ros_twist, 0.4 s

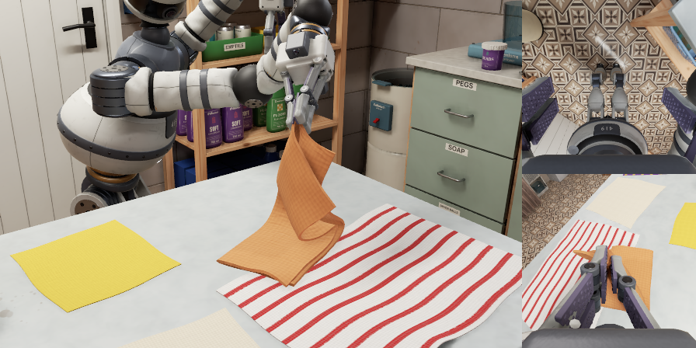R 457 -535 193, -1 -83 -56, -95 17 -24, 4. L 344 -8 196, 0 0 -100, 0 -100 0, 120. Camera 543 -1384 451, -15 91 -38, 99 16 -1

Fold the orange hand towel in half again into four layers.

right_twist: {linear: {x: 0.000, y: 0.000, z: 0.000}, angular: {x: 0.00, y: 0.00, z: 0.00}}
right_gripper: {position: 0.000}
left_twist: {linear: {x: 0.000, y: 0.000, z: 0.000}, angular: {x: 0.00, y: 0.00, z: 0.00}}
left_gripper: {position: 0.120}
